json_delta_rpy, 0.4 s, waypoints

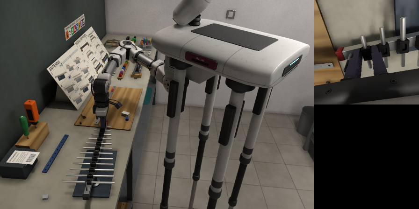R 425 325 105, 0 1 -100, -68 73 1, 20. Base. Camera -475 970 917, 55 -64 -53, -74 -67 4

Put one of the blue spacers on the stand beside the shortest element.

{"arm": {"position": {"x": 0.6, "y": -0.3, "z": 7.9}, "grip": 0.27}}
